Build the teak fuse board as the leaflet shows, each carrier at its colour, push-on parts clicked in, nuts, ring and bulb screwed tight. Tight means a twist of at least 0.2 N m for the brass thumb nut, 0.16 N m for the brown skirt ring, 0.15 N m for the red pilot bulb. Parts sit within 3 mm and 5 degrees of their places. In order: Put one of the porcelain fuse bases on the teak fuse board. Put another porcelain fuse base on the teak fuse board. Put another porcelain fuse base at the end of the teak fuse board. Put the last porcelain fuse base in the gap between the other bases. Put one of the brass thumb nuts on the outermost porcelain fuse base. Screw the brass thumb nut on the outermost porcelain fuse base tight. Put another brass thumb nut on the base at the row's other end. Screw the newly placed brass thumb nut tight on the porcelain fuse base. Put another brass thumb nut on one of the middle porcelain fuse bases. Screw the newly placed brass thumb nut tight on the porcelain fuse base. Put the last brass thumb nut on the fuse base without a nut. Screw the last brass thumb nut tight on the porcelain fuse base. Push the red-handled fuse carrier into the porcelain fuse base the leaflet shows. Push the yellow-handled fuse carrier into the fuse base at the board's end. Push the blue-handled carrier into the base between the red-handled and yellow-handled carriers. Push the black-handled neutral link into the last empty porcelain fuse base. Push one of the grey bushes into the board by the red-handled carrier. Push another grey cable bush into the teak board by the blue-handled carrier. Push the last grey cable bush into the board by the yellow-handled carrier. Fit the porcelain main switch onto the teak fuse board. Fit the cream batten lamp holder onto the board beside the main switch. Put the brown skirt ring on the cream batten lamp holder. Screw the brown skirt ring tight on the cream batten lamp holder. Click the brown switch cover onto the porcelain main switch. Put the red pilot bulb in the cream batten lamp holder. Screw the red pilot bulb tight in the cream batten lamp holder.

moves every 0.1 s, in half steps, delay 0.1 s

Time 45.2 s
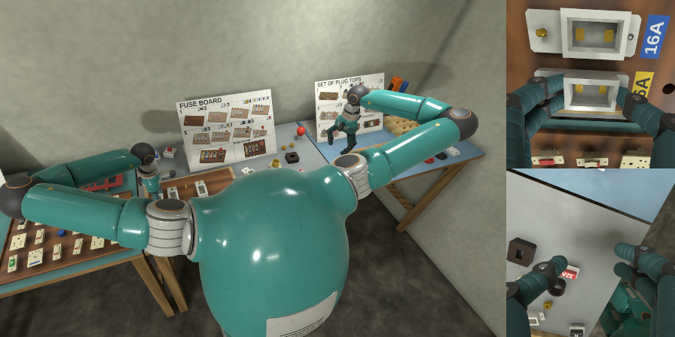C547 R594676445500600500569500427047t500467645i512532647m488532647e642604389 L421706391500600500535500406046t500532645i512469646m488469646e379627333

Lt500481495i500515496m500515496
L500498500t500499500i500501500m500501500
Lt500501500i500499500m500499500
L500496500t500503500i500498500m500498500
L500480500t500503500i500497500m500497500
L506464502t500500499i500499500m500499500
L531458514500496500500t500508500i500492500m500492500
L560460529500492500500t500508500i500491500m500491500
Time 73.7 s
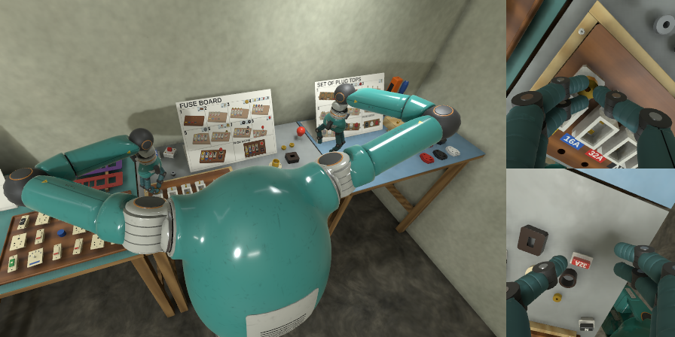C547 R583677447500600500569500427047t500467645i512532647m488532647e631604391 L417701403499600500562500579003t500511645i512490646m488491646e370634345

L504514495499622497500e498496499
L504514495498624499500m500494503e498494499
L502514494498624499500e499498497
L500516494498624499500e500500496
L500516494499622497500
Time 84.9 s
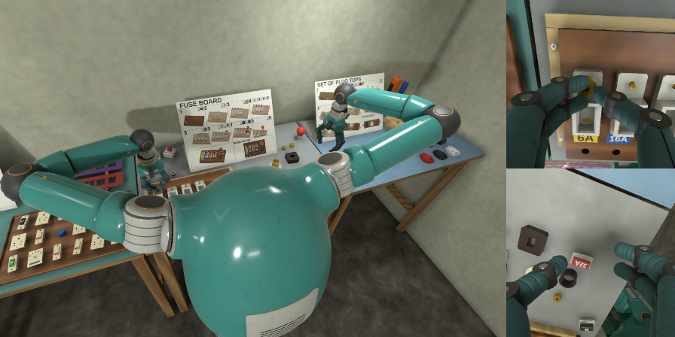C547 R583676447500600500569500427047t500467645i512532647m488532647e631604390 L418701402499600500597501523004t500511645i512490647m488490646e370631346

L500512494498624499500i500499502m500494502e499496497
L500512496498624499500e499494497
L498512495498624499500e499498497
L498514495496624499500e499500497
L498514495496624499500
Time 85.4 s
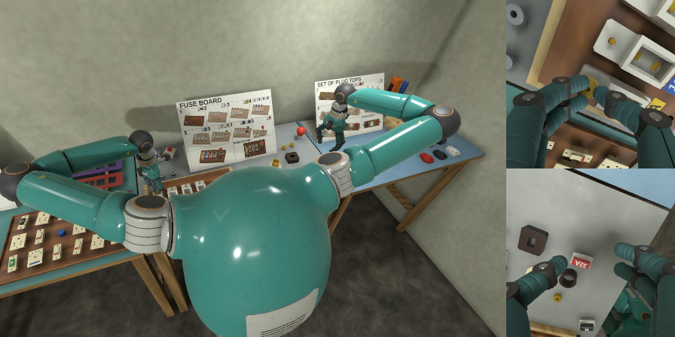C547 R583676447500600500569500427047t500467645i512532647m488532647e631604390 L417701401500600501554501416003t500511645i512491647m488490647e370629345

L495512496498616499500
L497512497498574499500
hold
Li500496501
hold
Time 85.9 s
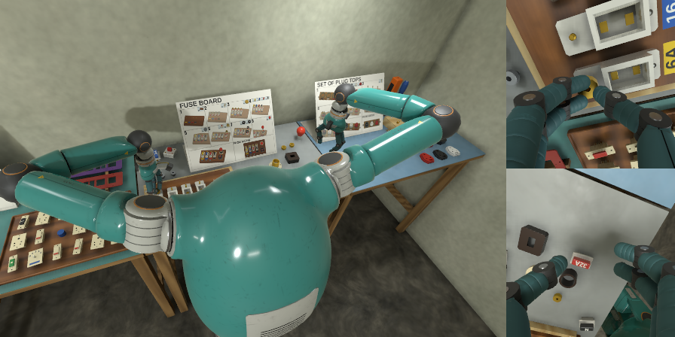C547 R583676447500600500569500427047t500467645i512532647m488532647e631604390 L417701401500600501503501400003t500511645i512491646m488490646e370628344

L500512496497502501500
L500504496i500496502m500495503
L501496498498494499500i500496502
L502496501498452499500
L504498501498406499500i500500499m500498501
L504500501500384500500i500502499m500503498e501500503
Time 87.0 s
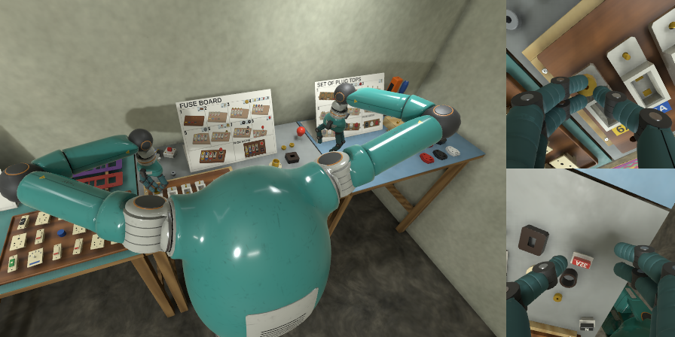C547 R583676447500600501569500427047t500467645i512532647m488532647e631604390 L418701402500600500600500492005t500511645i512489647m488490647e370629345

L500500504500378500500
L499500504500378500500
L497502503500380500500
L497502503500378500500
L497500503500378500500e500498500
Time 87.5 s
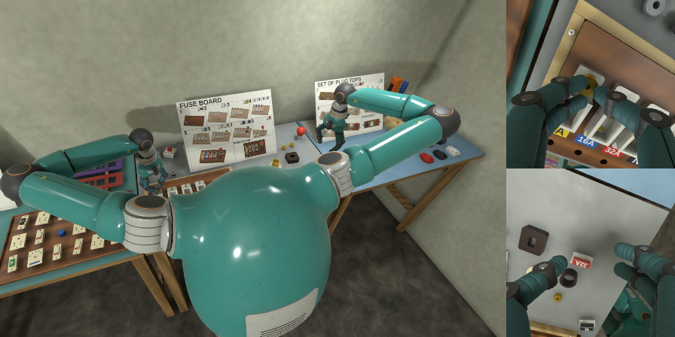C547 R583676447500600501569500427047t500467645i512532647m488532647e631604390 L418701403500600500560500580004t500511645i512489647m488490647e370630346

L495500502500380500500
L494500500502380501500
L496502499500378500500
L497502497501376498500
L497500497501378498500e498498495
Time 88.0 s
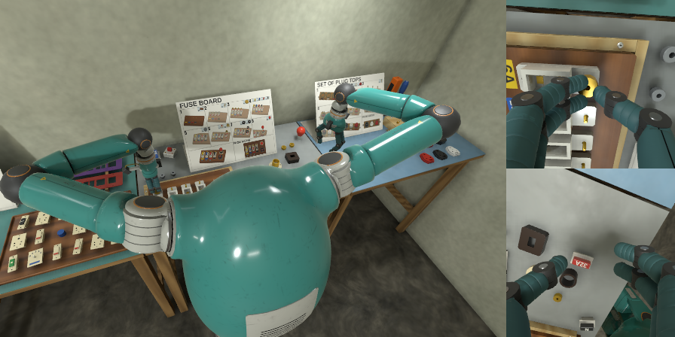C547 R583676447500600500569500427047t500467645i512532647m488532647e631604390 L416701403500600500444500583004t500511645i512489647m488490647e370632345

L497500497500380500500
L497500497500378500500
L499500497500378500500
L500502496500386500500
L500510496500428500500e500500500
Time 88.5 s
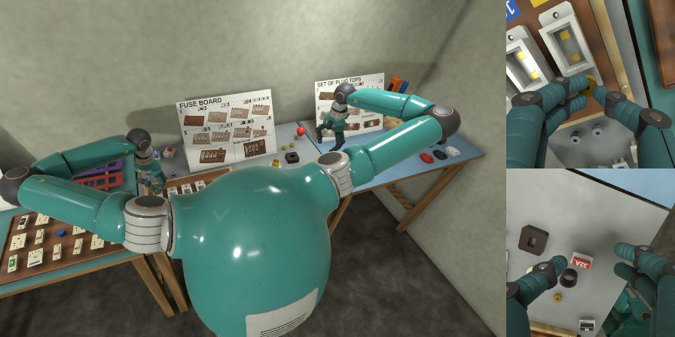C547 R583676447500600501569500427047t500467645i512532647m488532647e631604390 L416701402500600500401500489004t500511645i512489647m488490647e370632344

L500514500500480500500
L499512502500544500500
L499512504500594500500
L496512505497620501500i500499501
L498510506499624502500m500497501
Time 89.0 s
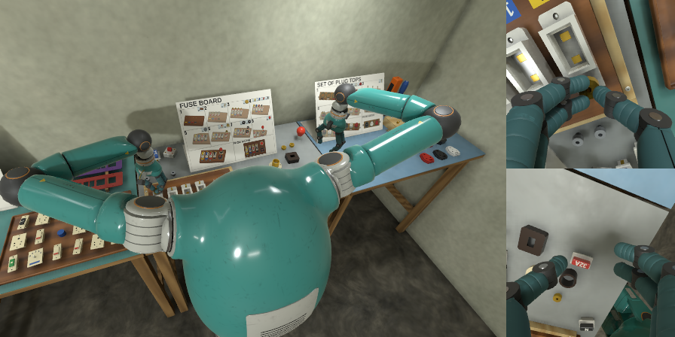C547 R583676447500600500569500427047t500467645i512532647m488532647e631604390 L416701402500600500405500533003t500511645i512490646m488492646e370632345

L500510504500624500500
L500510504500624500500e502496505
L502510505500624500500m500496502e502494507
L503510503502624501500i500499502e502498505
L506512502502624501500m500496502e501502503
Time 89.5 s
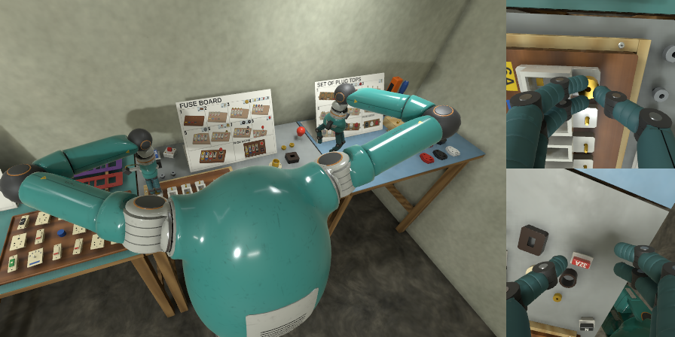C547 R583676447500600500569500427047t500467645i512532647m488532647e631604390 L417701403500600500477500597004t500511645i512489646m488491646e370631346

L506512500500624500500
L504512500500624500500m500496502
L505512498500624500500i500501501m500495502
L506512496500624500500
L504512495498626499500
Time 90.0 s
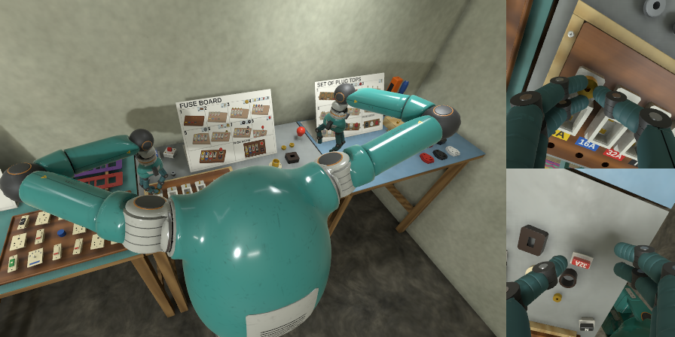C547 R583677447500600500569500427047t500467645i512532647m488532647e631604391 L417701403499600501577500563004t500511645i512489647m488491646e371630346

L504512495498624499500e500496500
L502512494499624497500e499494497
L500512494499624497500i500501501e499498497
L500512494498626499500e499500497
L498512493498624499500i500501501m500495502
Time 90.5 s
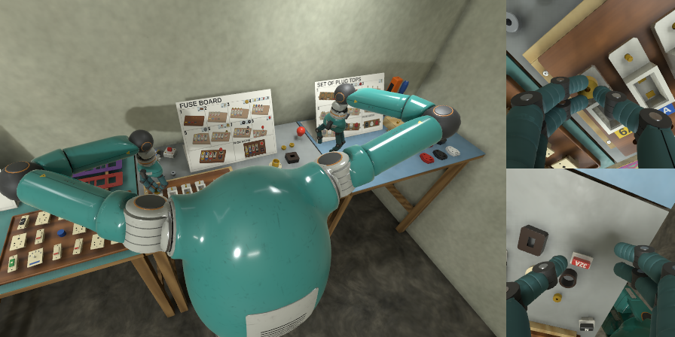C547 R583676447500600500569500427047t500467645i512532647m488532647e631604390 L418701402500600501585501447004t500511645i512490647m488490646e370628345

L498512493496624499500i500501501
L498512495496626500500
L496512494497616501500
L498512495498574499500
L498512495498530499500
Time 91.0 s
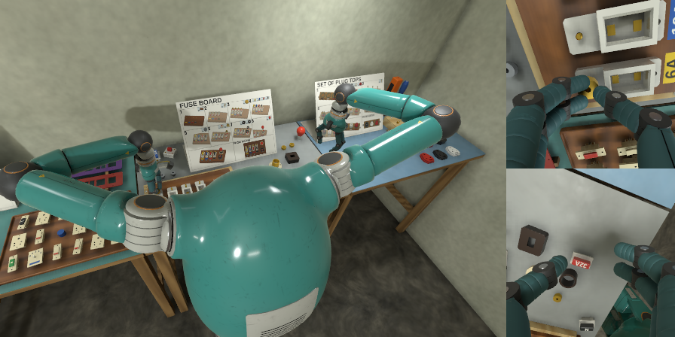C547 R583676447500600500569500427047t500467645i512532647m488532647e631604390 L417701401500600501507501400003t500511645i512491647m488490646e370628345

hold
Li500499501
hold
L500504496
L500496496496492500500
L501496498498452499500m500496502e503492503
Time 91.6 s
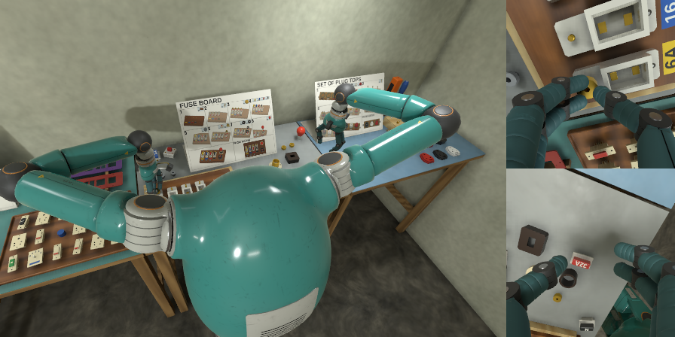C547 R583676447500600500569500427047t500467645i512532647m488532647e631604390 L417701401500600501502501400005t500511645i512490647m488488647e370628344

L504498501500406500500m500499501
L504500501500384500500i500500499m500503499
L504502501498380499500m500504498
L503500503500380500500
L502500505500378500500m500502499e500500504
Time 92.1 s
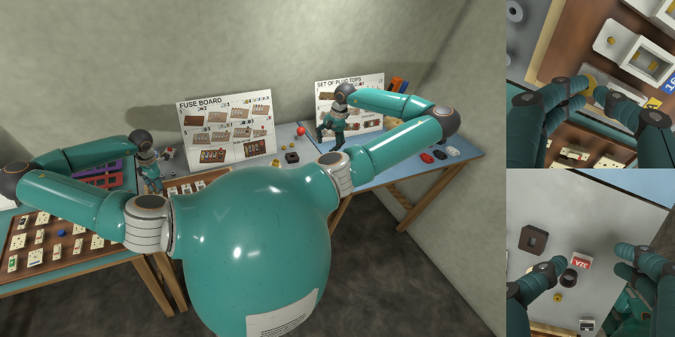C547 R583676447500600501569500427047t500467645i512532647m488532647e631604390 L418700401500600500586500449005t500511645i512490647m488489647e370628345

L500502504501378498500
L500502504501378498500
L499502504500378500500
L499500504500378500500
L499500504500378500500e501498503
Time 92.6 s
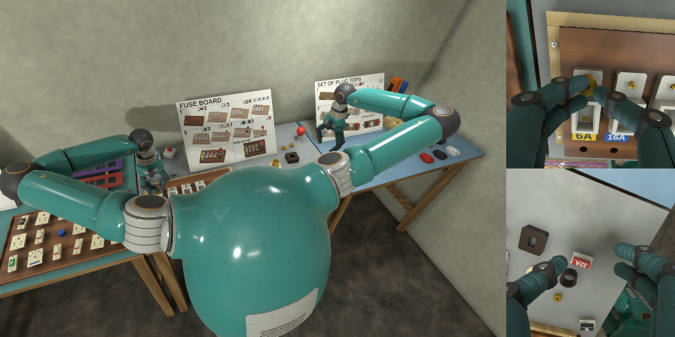C547 R583676447500600501569500427047t500467645i512532647m488532647e631604390 L418701402500600500589500545004t500511645i512490647m488490647e370629346

L497502503500378500500
L497502503500378500500
L496502500500378500500
L496500500500378500500
L494500498500380500500e499498497
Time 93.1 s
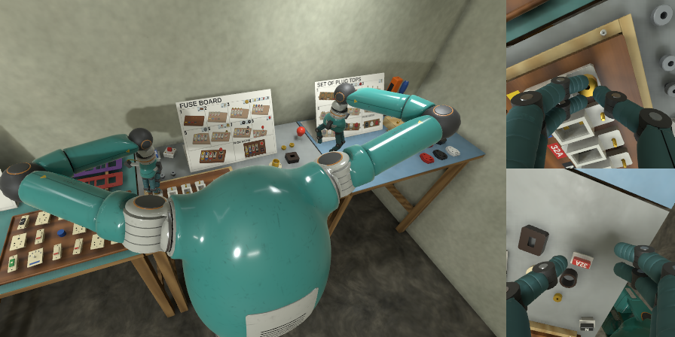C547 R583676447500600500569500427047t500467645i512532647m488532647e631604390 L417701403500600500497500600004t500511645i512490647m488490647e370630346

L496500499500380500500
L497500497500378500500
L497500497500378500500
L497500497500378500500e498498495
L500502496501378498500
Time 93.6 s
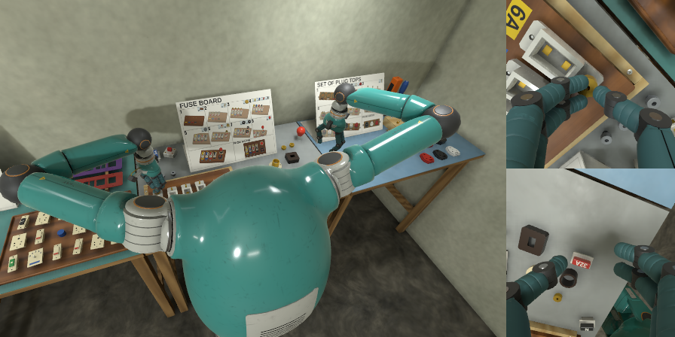C547 R583676447500600501569500427047t500467645i512532647m488532647e631604390 L416700402499600500409500541004t500511645i512490647m488490647e370630345

L500502496501386498500
L499508497500430500500
L501516498499480502500
L501512503500544500500
L499510504500596500500
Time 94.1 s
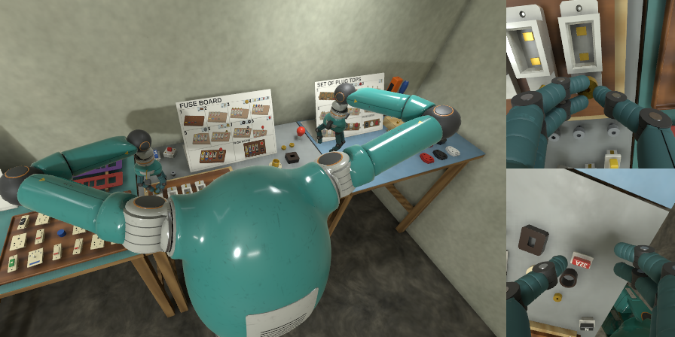C547 R583676447500600501569500427047t500467645i512532647m488532647e631604390 L416702402500600500400500490002t500511645i512491645m488492646e370631344

L499510504499620502500e500496504
L499510504499622502500i500499502m500497502e502494507
L500510504499622502500m500496502
L500510504499624502500i500499502
L503510503500626500500m500495502
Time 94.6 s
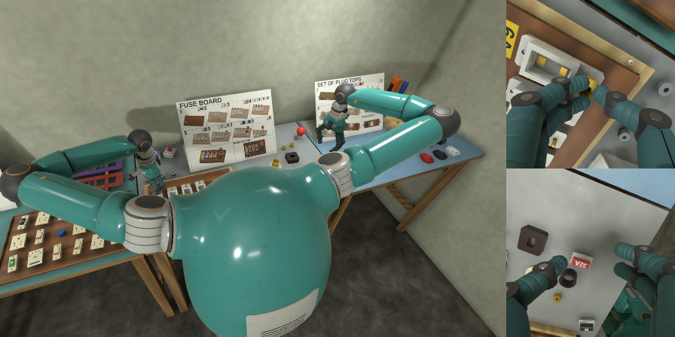C547 R583676447500600500569500427047t500467645i512532647m488532647e631604391 L416702403500600500446500584003t500511645i512491646m488492646e370630345

L503510503500626500500i500498502
L504512501500624500500m500495502e500498504
L504512500500624500500m500495502e500496504
L505512498500624500500e501500503
L505512498500626500500m500494502e500502500
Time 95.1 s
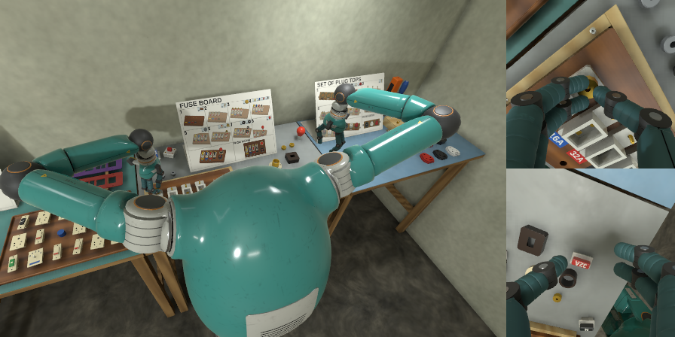C547 R583677447500600500569500427047t500467645i512532647m488532647e631604390 L417702403500600500542500591003t500511645i512490646m488491646e370629346

L505512498500626500500i500498502e500502500
L504512495498626499500m500494503e500502500
L502512494498624499500e499500497
L502512494498624499500i500499502
L500512494498624499500
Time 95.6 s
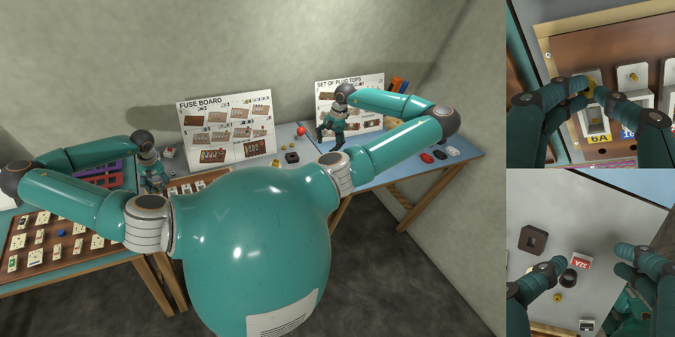C547 R583676447500600500569500427047t500467645i512532647m488532647e631604390 L418701402499600501600501501004t500511645i512490647m488490646e371628346

L498512493498624499500
L498514495498626499500
L498514495498624499500e499498497
L496512494496624499500e500496500
L497512497496616500500m500494502
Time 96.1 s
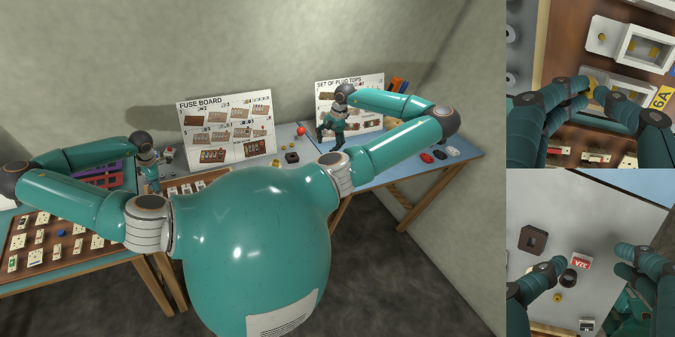C547 R583676447500600500569500427047t500467645i512532647m488532647e631604390 L417701401500600501545501411003t500511645i512491647m488491647e370627345

L497514497498576499500
L499512497498530499500
L500512496i500497502
Lm500493502
hold
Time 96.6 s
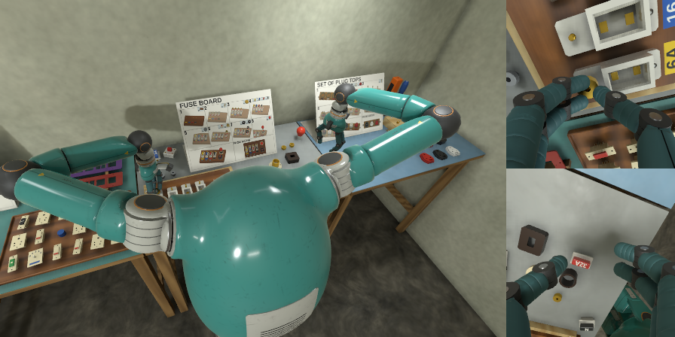C547 R583676447500600501569500427047t500467645i512532647m488532647e631604390 L417702401500600501502501400003t500511645i512491647m488490647e370627345

L500504496i500496501
L500496496498494499500
L503496499498454499500i500497501m500496502
L504498501500412500500i500501500m500499501
L503500503500392500500i500502499m500504499e502500505
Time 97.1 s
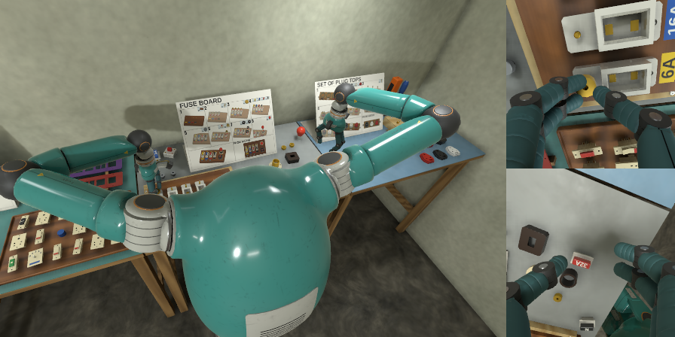C547 R583676447500600501569500427047t500467645i512532647m488532647e631604390 L417701401500600500525500403008t500511645i512487648m488484649e370627344

L503500503500386500500m500505498
L503500503500386500500m500505498
L503502503500386500500
L501502503501386498500e501500503
L501502503501386498500
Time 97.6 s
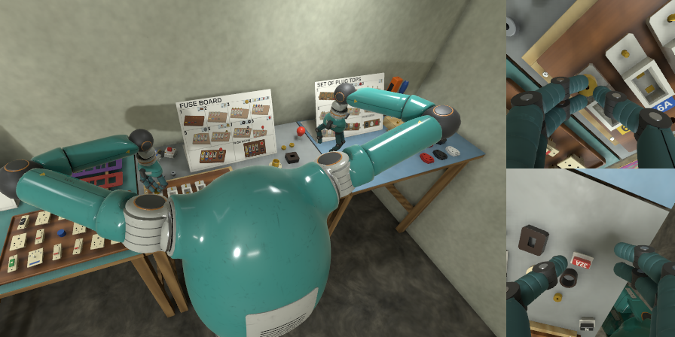C547 R583676447500600501569500427047t500467645i512532647m488532647e631604390 L418701402500600500596500472004t500511645i512490647m488490647e370627346

L500502504500384500500
L499502504500386500500
L497502503500386500500
L497500503500386500500e502498501
L497500503501384498500
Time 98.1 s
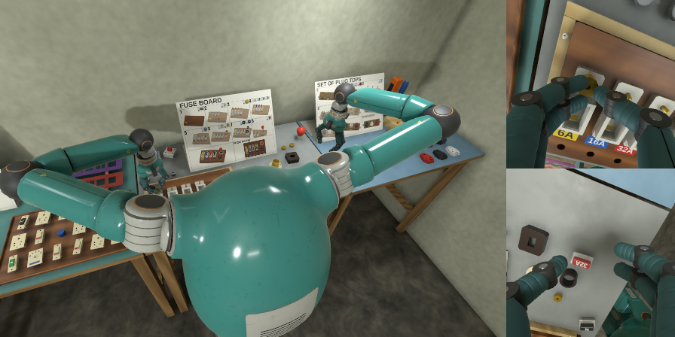C547 R583676447500600501569500427047t500467645i512532647m488532647e631604390 L418701402500600500564500577004t500511645i512490647m488490647e371628346

L497500503501386498500
L496504499500386500500
L497502501500394500500
L497508501500432500500
L500516500500482500500
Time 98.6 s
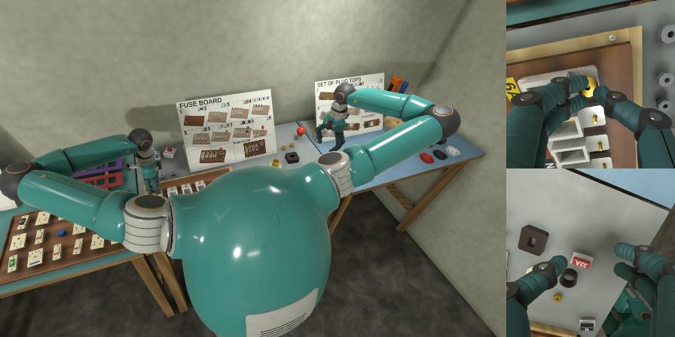C547 R583676447500600500569500427047t500467645i512532647m488532647e631604390 L417701403500600500481500598004t500511645i512490647m488490647e371629346

L503512499500542500500e500498504
L504512501500590500500e500496506
L504512501500612500500m500498501e500500504
L504510500500616500500
L503510499500616500500m500497502
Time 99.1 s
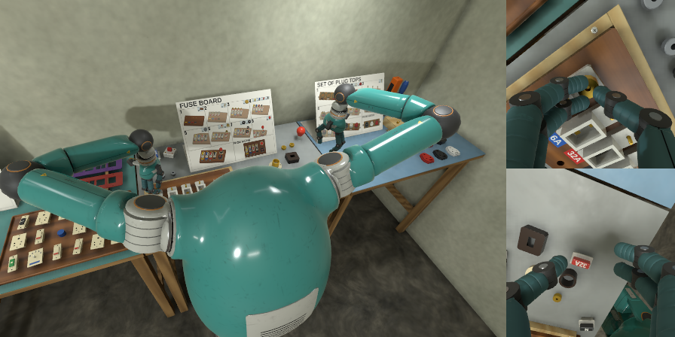C547 R583676447500600501569500427047t500467645i512532647m488532647e631604390 L417702403500600501548500588003t500511645i512489646m488492646e371628346

L503510497500616500500i500501502
L503510497500616500500m500497502
L503512497498618499500m500496502e500498500
L501512496498618499500e500496500
L501512496498618499500e500498500
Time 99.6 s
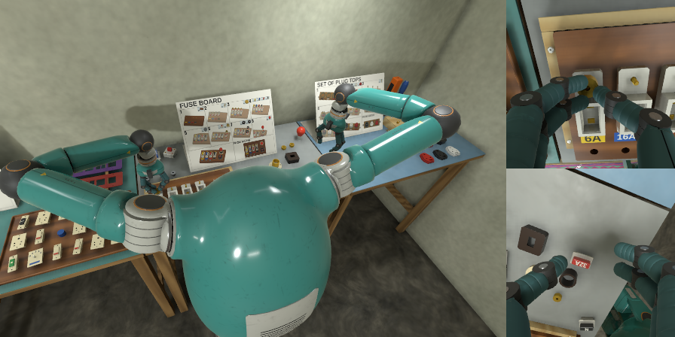C547 R583676446500600501569500427047t500467645i512532647m488532647e631604390 L418702402499600500600501503004t500511645i512489647m488491646e371627346

L501512496498618499500i500502501m500496502
L503512497499616497500
L501512496499618497500
L501512496498618499500
L501514496496620499500m500496501
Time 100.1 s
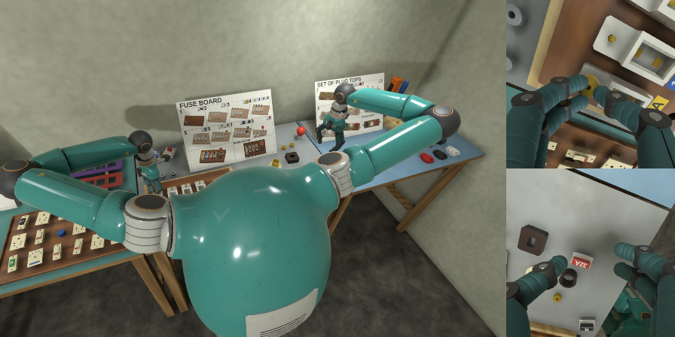C547 R583676447500600500569500427047t500467645i512532647m488532647e631604390 L417701401499600501552501415004t500511645i512489647m488490647e370627345

L501514496496612499500i500502500e501498503
L501514496496572499500
Li500502500m500496501
L505512493
hold
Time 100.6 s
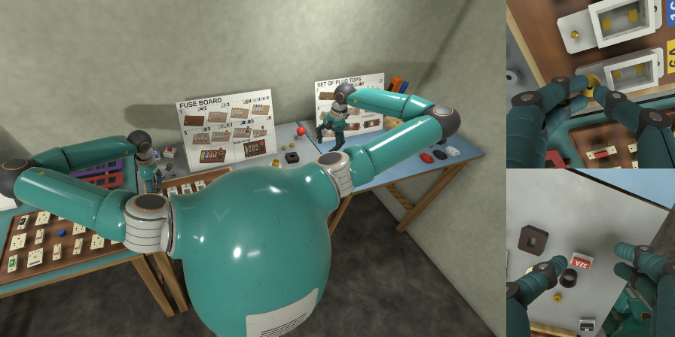C547 R583676447500600500569500427047t500467645i512532647m488532647e631604390 L416702402500600501503501400004t500511645i512490647m488490647e370626345

L505510493
L505502493
L505494493498496499500t500505500i500498500m500492501
L503492497498462499500t500512500i500488500m500484500
L501496503500422500500m500488499
L501500503500404500500m500495499
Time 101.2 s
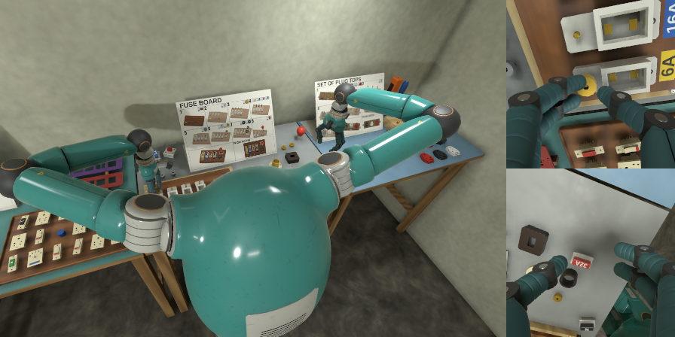C547 R583676447500600501569500427047t500467645i512532647m488532647e631604390 L417700401500600500531500405024t500520645i512482647m488477647e370626345

L499502502500400500500m500501500
L501502503500398500500m500502500e501498503
L501502503501398498500
L501500503501398498500
L500504500500398500500
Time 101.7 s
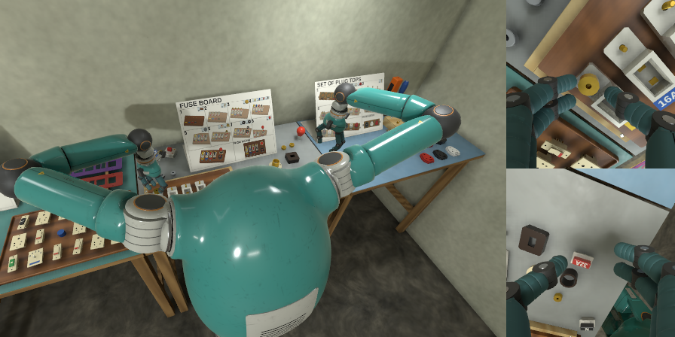C547 R583676447500600501569500427047t500467645i512532647m488532647e631604390 L417700402500600500591500459028t500523645i512478647m488477647e371626345

L501502503500400500500
L501500503500406500500
L499500502500440500500e499496502
L500502500500478500500
hold
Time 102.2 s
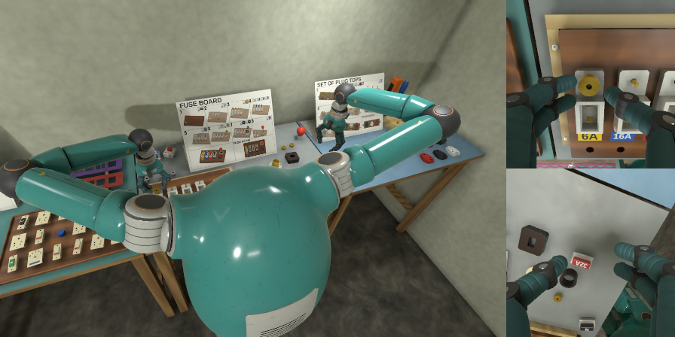C547 R583676447500600500569500427047t500467645i512532647m488532647e631604390 L417701402500600500595500531028t500523645i512478647m488477647e371626346

hold
L499510502
L499518502
L500520500
L500516500t500496500i500505500m500505500
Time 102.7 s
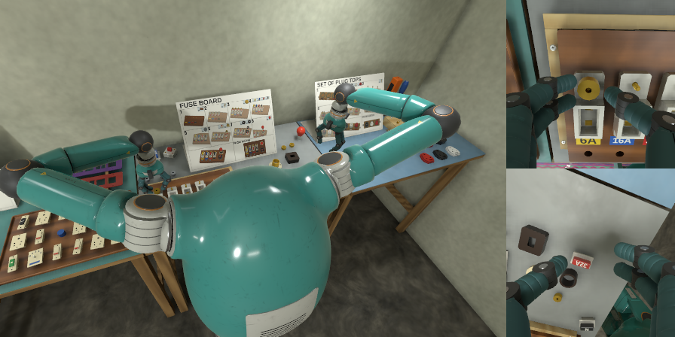C547 R583676447500600501569500427047t500467645i512532647m488532647e631604390 L417703402500600500595500531028t500523645i512478647m488477647e371627346

L500510500t500495500i500506500
L500506500m500505500
Lt500495500i500506500m500505500
Lt500495500i500506500m500505500
Lt500501500i500501500m500502500
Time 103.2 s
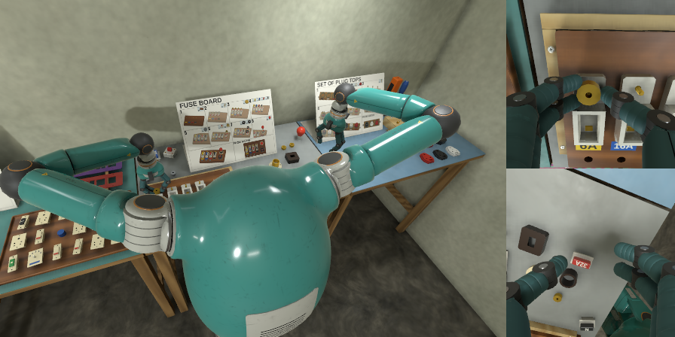C547 R583676447500600501569500427047t500467645i512532647m488532647e631604390 L417705402500600500595500531017t500518645i512484647m488483647e371629346

L500500500500502500500t500488495i500510496m500510496
L502500501500516500500t500476488i500519491m500519492
L502500501500534500500t500467481i500527486m500526487
L500500500500542500500t500469482
L500500500500542500500t500469482i500527487m500526488
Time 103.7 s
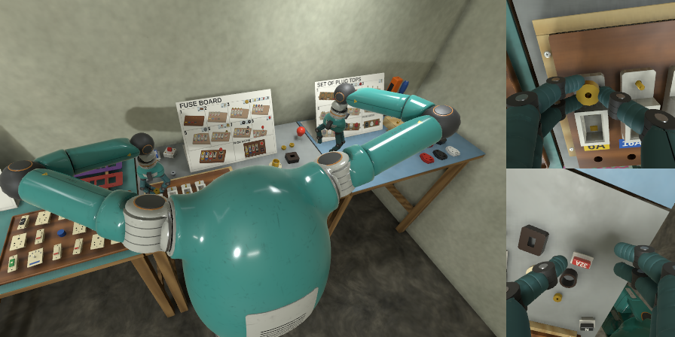C547 R583676447500600500569500427047t500467645i512532647m488532647e631604390 L417705402500600500599500515012t500515645i512486646m488485646e371629346

L500498500500542500500m500525488
L500498500500540500500
L500498500500526500500
hold
hold
